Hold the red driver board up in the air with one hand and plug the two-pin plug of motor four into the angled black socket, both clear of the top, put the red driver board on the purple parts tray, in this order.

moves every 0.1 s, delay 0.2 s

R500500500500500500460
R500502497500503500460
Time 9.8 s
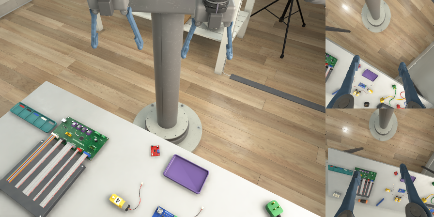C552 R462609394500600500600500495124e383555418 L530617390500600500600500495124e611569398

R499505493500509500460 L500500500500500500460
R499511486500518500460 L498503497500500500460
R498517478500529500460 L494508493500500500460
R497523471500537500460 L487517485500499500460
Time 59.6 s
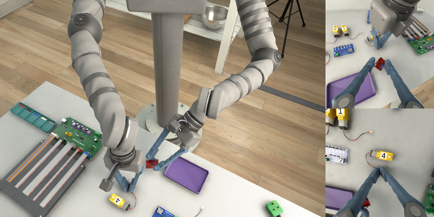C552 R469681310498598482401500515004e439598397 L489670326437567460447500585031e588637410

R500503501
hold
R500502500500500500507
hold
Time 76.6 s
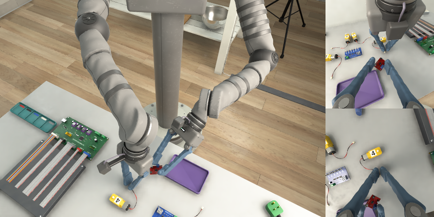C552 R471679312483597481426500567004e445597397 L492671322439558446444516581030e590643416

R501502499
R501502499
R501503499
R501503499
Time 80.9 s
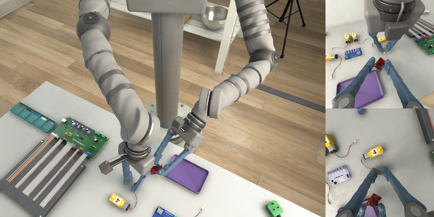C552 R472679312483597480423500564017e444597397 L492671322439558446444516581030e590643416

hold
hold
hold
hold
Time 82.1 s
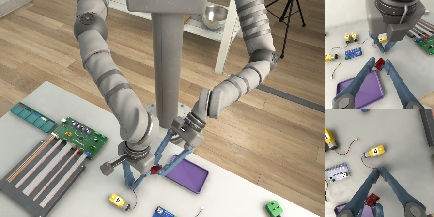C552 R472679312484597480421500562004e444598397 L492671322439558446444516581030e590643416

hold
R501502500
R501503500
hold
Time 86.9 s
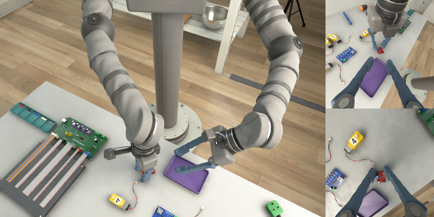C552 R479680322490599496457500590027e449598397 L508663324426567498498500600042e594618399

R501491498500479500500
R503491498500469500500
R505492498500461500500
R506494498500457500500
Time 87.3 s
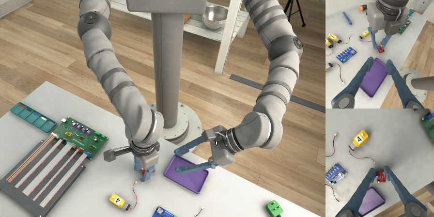C552 R480678321491599494440500580027e445596397 L508663324426567498498500600042e594618399

R506496499500456499500
R506498500500456499500
R506499500500456499500
R507499501500455500500
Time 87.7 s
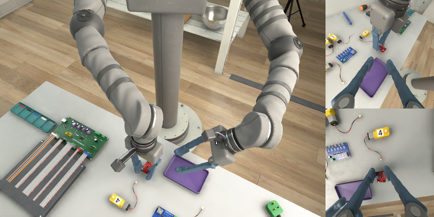C552 R482676321496599490408500540027e441595396 L508663324426567498498500600042e594618399

R507499501500455500500
R507500503500455500500
R506501504500456500500
R506502505500456500500
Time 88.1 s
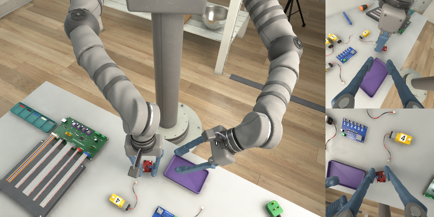C552 R484676321501599489401500488027e438594396 L508663324426567498498500600042e594618399

R507502506500455499500
R506503506500455499500
R505505507500456500500
R505508507500461500500
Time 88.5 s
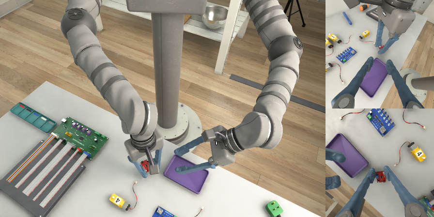C552 R486677323507599491420500440027e436594396 L508663324426567498498500600042e594618399

R504509506500468500500
R502509504500479500500
R501507502500488500515
R500505501
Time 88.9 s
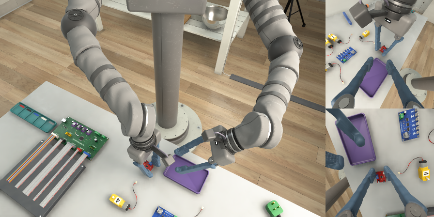C552 R488679325509599494450500413027e436595396 L508663324426567498498500600042e594618399

hold
hold
hold
hold
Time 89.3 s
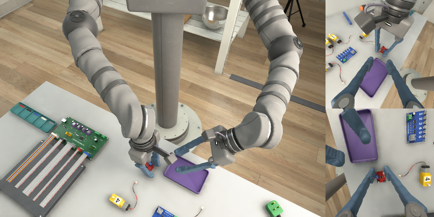C552 R488680325510599495454500411038e437596396 L508663324426567498498500600042e594618399

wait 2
R498495500500502500500
R496489499500505500500
R491481497500512500500e488492499
R488476496500520500488e484490500 L499500500500500500503
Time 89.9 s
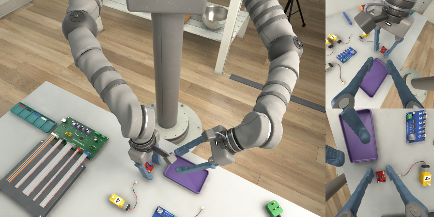C552 R487679325509599495452500412042e435595396 L508663324426567498498500600042e594618399

R484477495500530500500 L492501501
R481480494499537499500 L483502502
R479486494499541499500 L467503504
R477489493499542499500 L455505505e473510495
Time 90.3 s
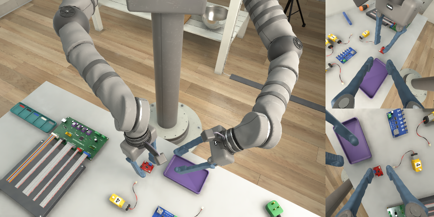C552 R482672324508599492428500430033e430592396 L506664324426567498498500600045e593619399

R476492493498543499500 L448510507
R476495492498543499500 L450516506500499500500
R476497493497543499500 L461518505
R477499493497542500500 L474517503
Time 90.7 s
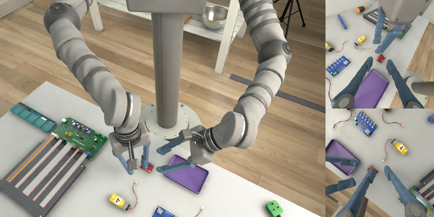C552 R474669321503599487404500473030e424590397 L490667326426567499498500600045e583622397

R479501494496542501500 L487511502
R481502495496542501500
R484503496496541502500
R487503497496538502500 L500500500
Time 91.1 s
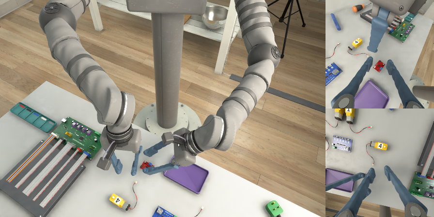C552 R467669319496598483403500523030e422591397 L483671327426567498497500600045e578624397

R491502497497530502500
R494501498497521501500
R497501499498512501500
hold
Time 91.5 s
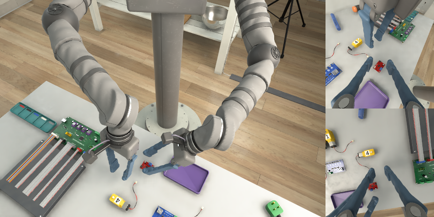C552 R463669318487598482418500558030e424591397 L483671327426567498497500600045e578624397

hold
hold
L500504499
L500509499500501500500
L500515499
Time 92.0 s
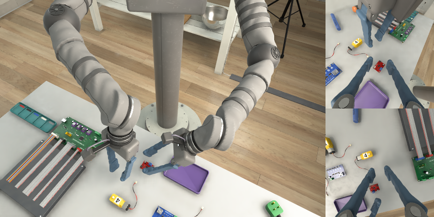C552 R463670318486597482421500562030e425591397 L483671327426567498497500600045e578624397

L500518499
L500517500
L500514500
L500509500
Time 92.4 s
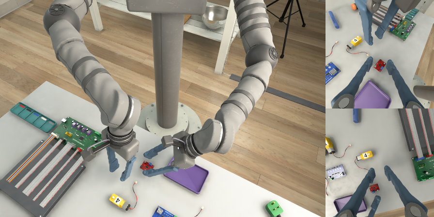C552 R463670318486597482421500561030e425591397 L483676326426567499498500600045e576626397

L500506499
hold
L500502500
hold
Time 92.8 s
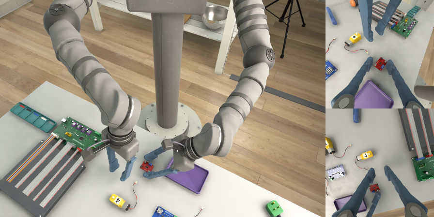C552 R463670318486597482421500561030e425591397 L483679326426567499498500600044e575626398

hold
L500501500500500501500
R500500499500500500487 L500499500500501502500
R502502498 L500498500500501505500
R506505496 L500497500500501508500
R512510493 L500498500500500509500
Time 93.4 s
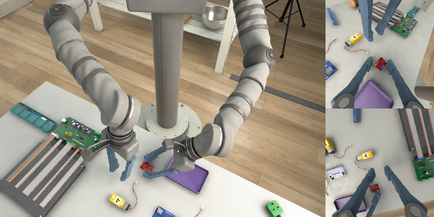C552 R463670318486597482421500561028e425591397 L483679326424565499499500600045e575627398

R516514489 L501499500500500509500
R519518487 L500501501500500507500
R518519488 L500502500
R515516491
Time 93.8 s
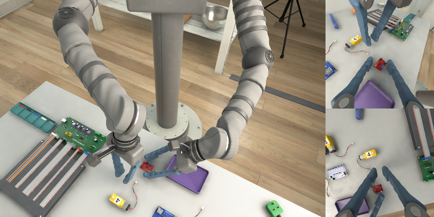C552 R467673315486597482421500561017e431593396 L484678326419558499499500600045e576629400

R510513494 L500503500
hold
hold
R500501499500500500500
